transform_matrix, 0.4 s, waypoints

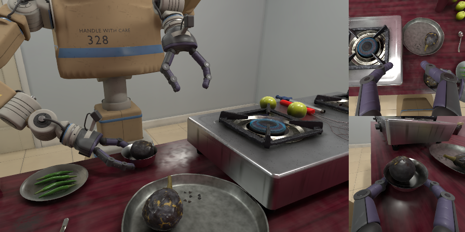R 486 -64 18, 38 83 -40, 92 -40 4, 74, tips 0 -48 146, 0 43 147. L 543 82 214, 57 -1 -82, 0 -100 1, 62, tips 0 39 146, 0 -39 146. Camera 1053 -196 344, -85 39 -34, 42 91 -1
right matrix: 0.126 0.915 0.383 0.486 0.386 -0.401 0.831 -0.064 0.914 0.043 -0.404 0.018; gripper: 0.074; thumb: 0.000 -0.048 0.146; index: 0.000 0.043 0.147
left matrix: 0.820 -0.003 0.573 0.543 0.001 -1.000 -0.007 0.082 0.573 0.006 -0.820 0.214; gripper: 0.062; thumb: 0.000 0.039 0.146; index: 0.000 -0.039 0.146

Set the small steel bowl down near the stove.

right gripper: 0.100; thumb: 0.000 -0.058 0.146; index: 0.000 0.058 0.147
left thumb: 0.000 0.040 0.146; index: 0.000 -0.040 0.146
